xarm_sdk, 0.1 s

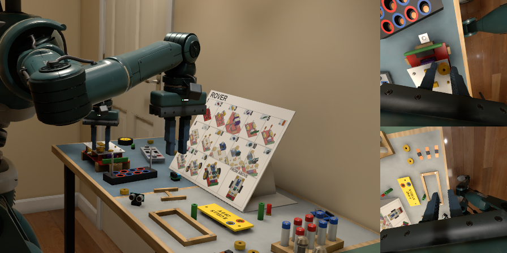R 279 -420 221, 0 0 -100, -100 -10 0, 19. L 317 174 78, -1 1 -100, -89 46 1, 30. Base. Camera -180 -1287 471, 48 85 -20, 87 -48 5
right.set_servo_cartesian([279.5, -420.2, 220.8, -179.9, 0.2, -84.5])
right.set_gripper_position(150)
left.set_servo_cartesian([316.6, 173.9, 77.7, 179.4, 0.1, -117.5])
left.set_gripper_position(229)
base.move(0.0, 0.0, 0.0)

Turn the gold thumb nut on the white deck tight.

right.set_servo_cartesian([279.4, -420.3, 220.4, -179.9, 0.2, -84.5])
left.set_servo_cartesian([316.7, 173.6, 77.7, 179.4, 0.1, -130.0])
left.set_gripper_position(98)
base.move(0.1, 0.0, 0.0)
